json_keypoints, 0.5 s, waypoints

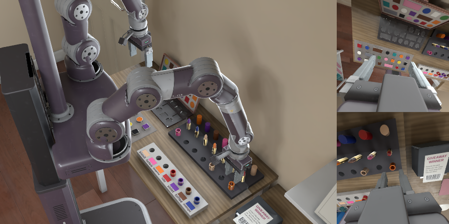R 461 -273 94, -1 0 -100, 28 -96 0, 34. L 294 275 254, 1 0 -100, 35 -94 0, 94. Base. Camera -28 -1000 1260, 23 67 -71, 94 -33 -1
{"right": {"points": [461.6, -272.9, 213.8, 453.3, -246.7, 93.9, 468.5, -298.5, 93.7]}, "left": {"points": [293.3, 274.6, 373.8, 313.7, 221.2, 253.8, 274.2, 328.2, 253.7]}, "base": [0.0, 0.0, 0.000]}

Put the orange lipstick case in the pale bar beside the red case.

{"right": {"points": [461.6, -271.8, 155.9, 453.3, -245.6, 36.0, 468.5, -297.4, 35.8]}, "left": {"points": [293.3, 274.5, 373.8, 313.7, 221.1, 253.8, 274.2, 328.1, 253.7]}, "base": [0.1, 0.0, 0.000]}
